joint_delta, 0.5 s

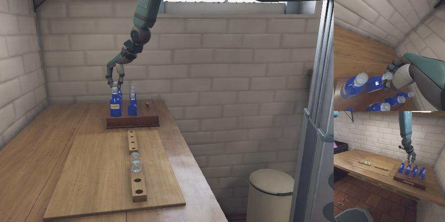R joints 16 77 82 -20 0, 662 -160 951, 5 -1 -100, 96 -28 6, 14, tips 15 32 124, 23 62 125, 7 61 125. Torso joints 947. Camera 145 840 1159, 28 -92 -28, -96 -29 0

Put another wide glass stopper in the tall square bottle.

R500541461502500486t505538481i497481492m498481490
